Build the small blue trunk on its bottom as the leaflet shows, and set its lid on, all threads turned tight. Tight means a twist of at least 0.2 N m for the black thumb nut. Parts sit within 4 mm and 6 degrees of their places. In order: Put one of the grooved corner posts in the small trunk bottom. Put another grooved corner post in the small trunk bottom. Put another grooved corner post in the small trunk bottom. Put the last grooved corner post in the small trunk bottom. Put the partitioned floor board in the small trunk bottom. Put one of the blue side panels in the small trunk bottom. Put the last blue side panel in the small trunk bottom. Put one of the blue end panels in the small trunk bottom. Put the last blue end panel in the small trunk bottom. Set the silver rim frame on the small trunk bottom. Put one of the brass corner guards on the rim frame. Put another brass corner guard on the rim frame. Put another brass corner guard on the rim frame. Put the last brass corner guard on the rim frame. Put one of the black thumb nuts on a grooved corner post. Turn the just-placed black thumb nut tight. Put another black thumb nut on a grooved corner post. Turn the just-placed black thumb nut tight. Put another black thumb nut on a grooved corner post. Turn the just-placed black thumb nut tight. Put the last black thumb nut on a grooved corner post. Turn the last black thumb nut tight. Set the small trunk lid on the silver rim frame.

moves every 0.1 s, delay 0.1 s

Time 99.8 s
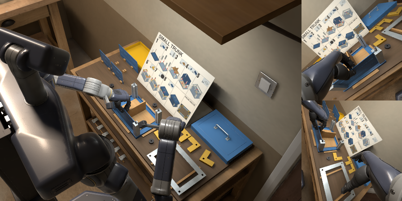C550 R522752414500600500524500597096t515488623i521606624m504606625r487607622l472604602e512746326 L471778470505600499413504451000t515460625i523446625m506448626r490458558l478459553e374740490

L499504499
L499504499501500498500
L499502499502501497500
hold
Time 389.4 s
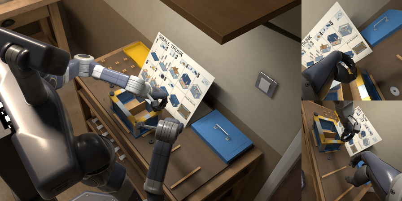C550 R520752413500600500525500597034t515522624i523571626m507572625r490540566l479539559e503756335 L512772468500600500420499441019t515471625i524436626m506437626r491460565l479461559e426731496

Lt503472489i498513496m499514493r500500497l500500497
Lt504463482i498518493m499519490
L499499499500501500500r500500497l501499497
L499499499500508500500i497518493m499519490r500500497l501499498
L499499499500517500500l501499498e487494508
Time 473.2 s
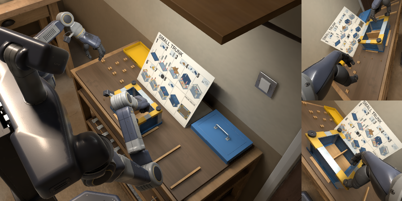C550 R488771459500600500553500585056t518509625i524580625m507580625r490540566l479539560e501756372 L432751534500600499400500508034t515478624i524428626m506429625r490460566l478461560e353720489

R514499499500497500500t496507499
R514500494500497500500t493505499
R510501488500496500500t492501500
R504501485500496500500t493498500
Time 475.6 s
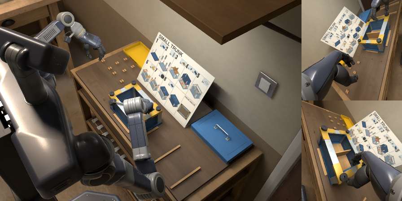C550 R491771454500600500527500596051t510514624i524580625m507580625r490540566l479539560e502757363 L432751534500600499400500508034t515478624i524428626m506429625r490460566l478461560e353720488

R485500500500496500500t504496500
R487500505500497500500t505500501
R491500508500497500500t505502501
R496499510500497500500t505506501
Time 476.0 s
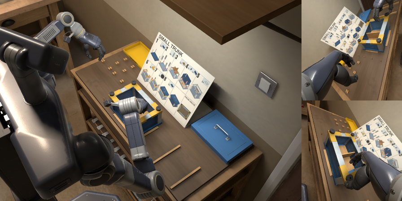C550 R484771456501600500520500598060t514506624i524580625m507580625r490540566l479539560e502757365 L432751534500600499400500508034t515478624i524428626m506429625r490460566l478461560e353719488

R501499511500497500500t503507500
R506500510500497500500t501509500
R510500507501497500500t498508500
R513499502501497500500t496508500
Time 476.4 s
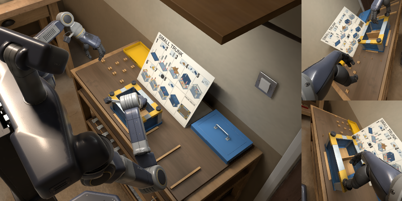C550 R485771461500600500515500599054t521512625i524580625m507580625r490540566l479539560e504754368 L432751534500600499400500508034t515478624i524428626m506429625r490460566l478461560e353719489

R514499497500497500500t494506500
R512500491500496500500t492501500
R509500487500496500500t492497500
R503501485500497500500t493494500
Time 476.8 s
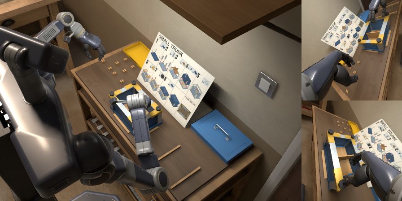C550 R490771459500600500510500599043t515522624i524580625m507580625r490540566l479539560e505755365 L432751535500600499400500508034t515478624i524428626m506429625r490460566l478461560e353719489

R497501485500497500500t496491500
R491500482500496500500t500491500
R487499476500496500500t502493500e493508483
R489499478t504495500
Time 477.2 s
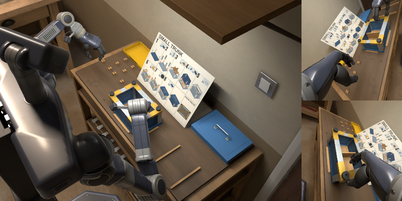C550 R487771451500600500505500600053t511513624i524580625m507580625r490540566l479539560e502758358 L432751534500600499400500508034t515478624i524428626m506429625r490460566l478461560e353720488

R495500489500499500500t503500500
R499500497
Rt502502500
hold
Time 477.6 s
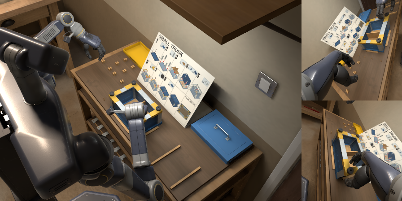C550 R486771449500600500504500600053t514512624i524580625m507580625r490540566l479539560e501759357 L432751534500600499400500508034t515478624i524428626m506429625r490460566l478461560e353720489

R498499505
R493499517500498500500
R491499521500497500500
R493499516500497500500
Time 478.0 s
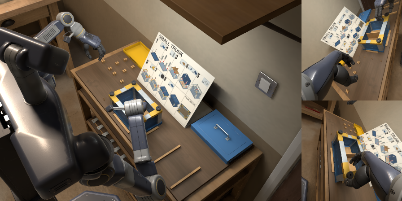C550 R483771455500600499502501600055t516510624i524580625m507580625r490540566l479539560e504756363 L432751534500600499400500508034t515478624i524428626m506429625r490460566l478461560e353719488

R497499511501497500500t499504500
R501499511501497500500
R506500510501497500500t497508500
R510500508501497500500t495508500
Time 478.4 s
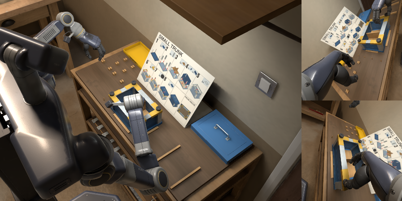C550 R483771460500600500497500600055t520511624i524580625m507580625r490540566l479539560e506754367 L432751534500600499400500508034t515478624i524428626m506429625r490460566l478461560e353719489

R513500503500496499500t493507500
R514500497500496499500t492503500
R512500492501497500500t493499500
R508499488501497501500t498497500
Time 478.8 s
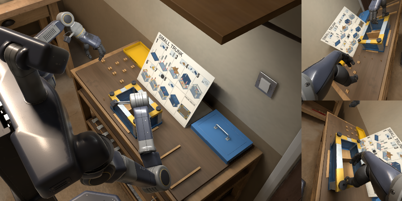C550 R488771460500600500492500600047t513519624i524580625m507580625r490540566l479539560e507753366 L432751535500600499400500508034t515478624i524428626m506429625r490460566l478461560e353719489

R503499486500496500500t501495500
R498500487500496500500t503496500
R493500490500497500500
R489500492500497500500t504497500e500500497
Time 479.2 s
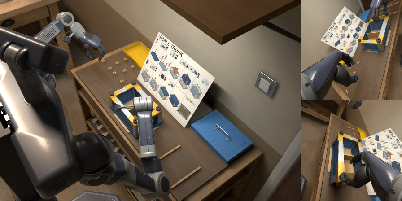C550 R488771455500600500487500599052t511514624i524580625m507580625r490540566l479539560e506755362 L432751534500600499400500508034t515478624i524428626m506429625r490460566l478461560e353720488

R487500494500497500500t505499500
R485499497500497500500t508500501
R485499501500497500500
R488499506500497500500t508506501
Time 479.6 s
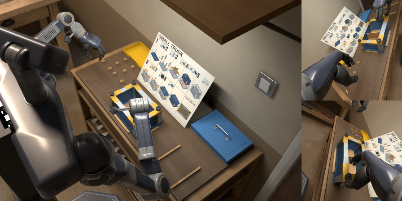C550 R483771454500600500482500598058t513507624i524580625m507580625r490540566l479539560e506755361 L432751534500600499400500508034t515478624i524428626m506429625r490460566l478461560e353720488

R493500510500497500500t505508500
R499500512500497500500t501507500
R503500511500497500500
R507499508501497500500t497503499
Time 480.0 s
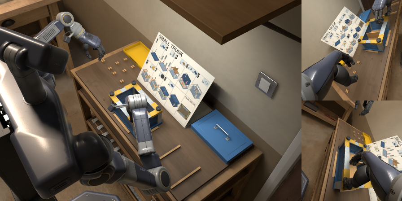C550 R481771459500600499478501597051t521514625i524580625m507580625r490540566l479539560e507753366 L432751535500600499400500507034t515478624i524428626m506429625r490460566l478461560e353720488

R511499504501497500500t495502499
R512500499500497500500t494499499
R511500494500497500500t494497500
R510500490500497500500t493494500
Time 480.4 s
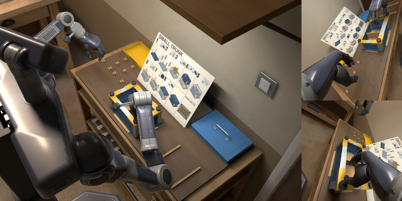C550 R485771460500600500473500596044t518521623i524580625m507580625r490540566l479539560e510751366 L432751535500600499400500508034t515478624i524428626m506429625r490460566l478461560e353719488

R506500487500497500500t494492501
R501500485500497500500t497490501
R496500486500497500500t500491501
R491500489500497500500
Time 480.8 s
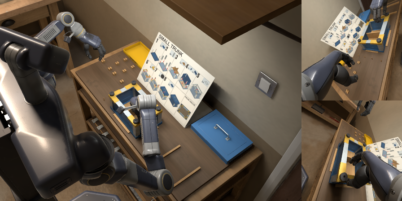C550 R487771455500600500468500595054t511512624i524580625m507580625r490540566l479539560e509752362 L432751534500600499400500508034t515478624i524428626m506429625r490460566l478461560e353719488

R488500493500496500500t503497500
R488500496500496500500t503500500
R487500499500497500500t504503500
R489499503500497500500t503505500
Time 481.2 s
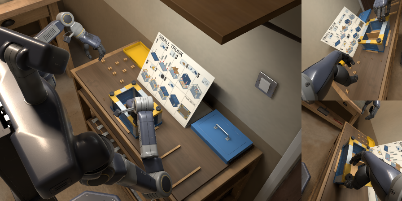C550 R482772454501600500463500593059t513506624i524580625m507580625r490540566l479539560e508753362 L432751534500600499400500508034t515478624i524428626m506429625r490460566l478461560e353719488

R492499507500497500500t503507500
R495499511501497500500t503509500
R500499513501497501500t500511500
R506499512500497500500t497512500
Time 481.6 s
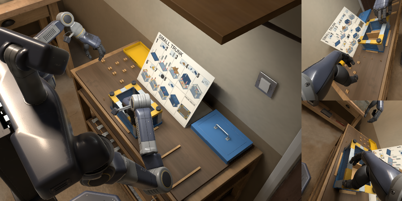C550 R479772457500600500459500591058t520508624i524580625m507580625r490540566l479539560e509752365 L432751534500600499400500508034t515478624i524428626m506429625r490460566l478461560e353719488

R510500508500497500500t494510500e508492506
R514500503501497500500t492505500
R515500497501497500500t493500500
R511499491501497500500t496497500
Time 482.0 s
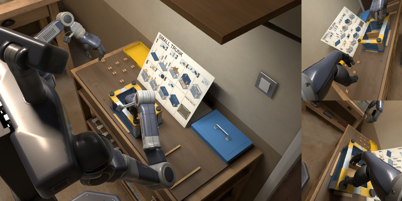C550 R483772460500600500455500589045t516521624i524580625m507580625r490540566l479539560e511749368 L432752535500600499400500508034t515478624i524428626m506429625r490460566l478461560e353720489

R507499488500497500500t498495500
R502499488500497500500t500494500
R501500483500497500500t502493500
R502500475500497500500t503494500
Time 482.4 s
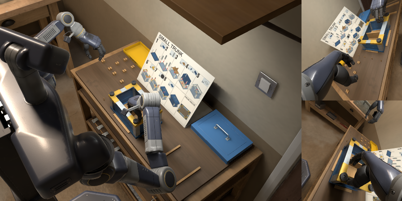C550 R486772454500600500450500587050t511515624i524580625m507580625r490540566l479539560e511751363 L432751535500600499400500508034t515478624i524428626m506429625r490460566l478461560e353720488

R502500476500497500500t504496500
R501500487t502499500
R500499497
Rt501501500
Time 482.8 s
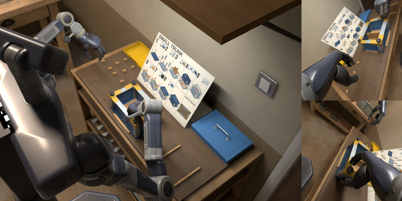C550 R486772448500600500448500585053t515512624i524580625m507580625r490540566l479539560e510753358 L432751534500600499400500508034t515478624i524428626m506429625r490460566l478461560e353720488

hold
hold
R489499506
R479499513
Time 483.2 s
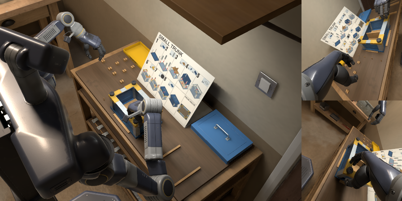C550 R484772450500600500448500586053t515513624i524580625m507580625r490540566l479539560e510752360 L432751534500600499400500508034t515478624i524428626m506429625r490460566l478461560e353720489

R480499512
R488499508
R493500509t500506500
R497500512t498508500
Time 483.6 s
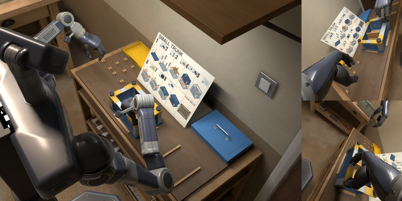C550 R478772455500600499448500586058t518507624i524580625m507580625r490540566l479539560e510751365 L432751534500600499400500508034t515478624i524428626m506429625r490460566l478461560e353720489

R502499512t496509500
R507499511t494508500e506492507
R513500507t492505500
R515500501t493501500
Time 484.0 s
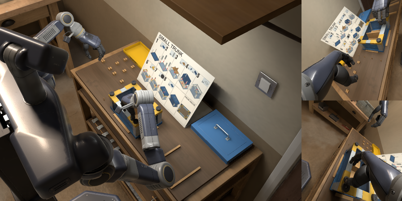C550 R480772460500600500448500586047t515518624i524580625m507580625r490540566l479539560e511749369 L432751535500600499400500507034t515478624i524428626m506429625r490460566l478461560e353719489

R514500495t496498500
R512500491t498496500
R506499488t500495500
R502499486t501495501
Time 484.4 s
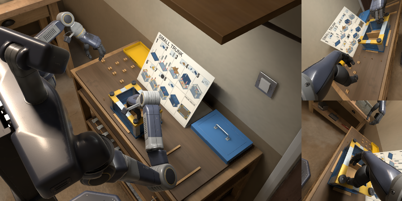C550 R485772457500600500448500586049t511517624i524580625m507580625r490540566l479539560e512749365 L432751534500600499400500508034t515478624i524428626m506429625r490460566l478461560e353719488

R502500479t502495501
R503500474t504496501
R502499482t504499500
R501499493
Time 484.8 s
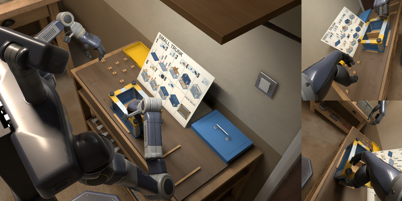C550 R486772449500600500448500586053t514512625i524580625m507580625r490540566l479539560e510752358 L432751534500600499400500508034t515478624i524428626m506429625r490460566l478461560e353719488

R500500498
Rt500501500
R498500500
R489499507
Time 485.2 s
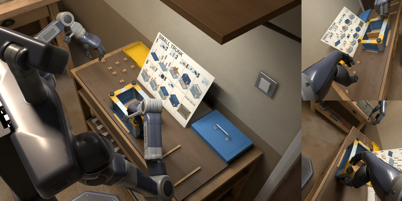C550 R486772449500600500448500586052t515513625i524580625m507580625r490540566l479539560e510753358 L432751535500600499400500508034t515478624i524428626m506429625r490460566l478461560e353719488

R480499513
R482499511
R488499508
R492500509
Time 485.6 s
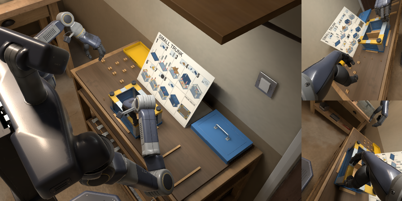C550 R479772453500600499448501586058t516507625i524580625m507580625r490540566l479539560e510752364 L432751534500600499400500508034t515478624i524428626m506429625r490460566l478461560e353719488

R496500512t499508499
R502499513t497510499
R508499512t495509499
R513500507t493505499
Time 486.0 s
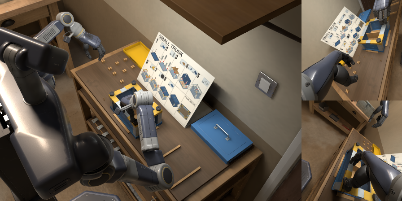C550 R478772459500600500448500586048t519517624i524580625m507580625r490540566l479539560e510750369 L432751534500600499400500507034t515478624i524428626m506429625r490460566l478461560e353719489

R515500501t493501500e506495499
R513500495t496498500
R511499490t498496501
R506499488t501495501
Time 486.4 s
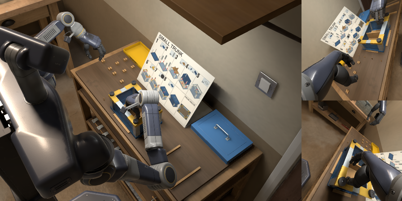C550 R484772459500600500448500586046t511519624i524580625m507580625r490540566l479539560e512749368 L432751534500600499400500508034t515478624i524428626m506429625r490460566l478461560e353719489

R502500486t503494501
R502500479t504495500
R503500474t505496500
R502499481t504498500
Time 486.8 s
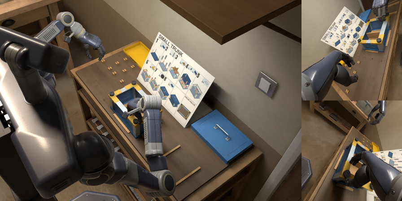C550 R486772450500600500448500586053t514512624i524580625m507580625r490540566l479539560e510752359 L432751535500600499400500508034t515478624i524428626m506429625r490460566l478461560e353719488

Rt501500500
Rt500501500
hold
hold
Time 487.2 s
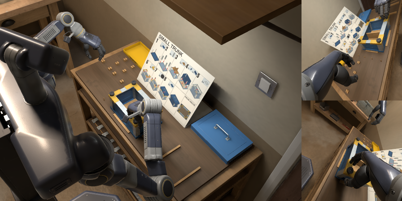C550 R486772449500600500448500586053t515512624i524580625m507580625r490540566l479539560e510753358 L432751535500600499400500508034t515478624i524428626m506429625r490460566l478461560e353719488

hold
Rt500505500i500495500m500495500
hold
Rt500505500i500495500m500495500
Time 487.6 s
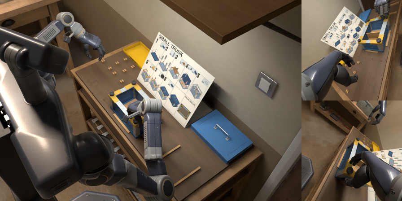C550 R486772449500600500448500586046t515516624i524577625m507577625r490540566l479539560e510753358 L432751534500600499400500508034t515478624i524428626m506429625r490460566l478461560e353719488

Rt500504500i500495500m500495500
Rt500504500i500496500m500496500
Rt500504500i500497500
Rt500502500
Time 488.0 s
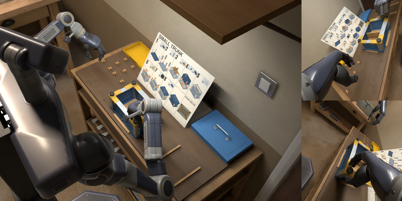C550 R486772449500600500448500586037t516520624i524572625m507572625r490540566l479539560e510752358 L432751534500600499400500508034t515478624i524428626m506429625r490460566l478461560e353719488

Rt500511498i500494499m499494499r500501498l500500498
Rt499504500i500495500m500495500r500501500l500499500
Rt499504500r500500501
Rt500501501i500497501m500496501l500500501
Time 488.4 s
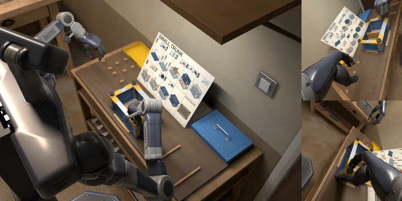C550 R486772449500600500448500586026t515526624i524567625m506567625r490541566l479539559e510752358 L432751534500600499400500508034t515478624i524428626m506429625r490460566l478461560e353719488

Rt500503500i500496500m500496500
Rt500504500i500495500m500495500
Rt500504500i500494500m500495500
Rt500499500i500497500m500499500
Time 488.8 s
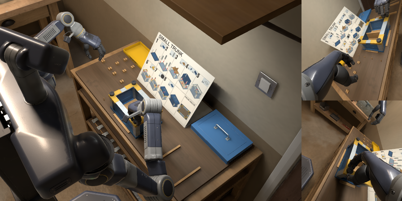C550 R486772449500600500448500586020t515528624i524563626m506563626r490540566l478539560e510752358 L432751534500600499400500508034t515478624i524428626m506429625r490460566l478461560e353719488

Rt501510497i499495498m500496498r500500498l500500499
Rt502521493i498491496m499491495r500500497l501500497
Rt503528489i498487495m499487494
R500499498500505500500r500500497l501501497
R500499499500515500500t502526490i498487495m500487494r500500497l501500497
